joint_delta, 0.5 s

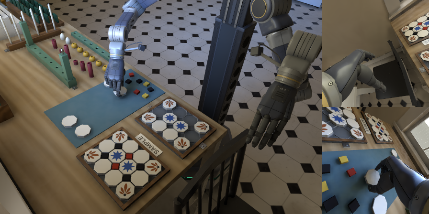R joints 69 49 -99 99 52 -53 -7, 464 -164 27, 0 0 -100, 77 64 0, 34, tips 15 12 124, 14 78 125, 6 43 69, -10 40 61, -21 40 55. L joints 73 46 -39 112 42 -104 4, 422 420 231, 0 0 -100, -98 -19 0, 96, tips 15 12 123, 21 -106 124, 4 -106 125, -13 -107 122, -28 -104 102. Torso joints 602. Base. Camera 952 539 741, -53 -49 -69, -71 71 4

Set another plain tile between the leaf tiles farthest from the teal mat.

R326477554547375422686485t500513499i502488498m500500496r500500497l500501497 L501498499500499502499500 T501 B500500500
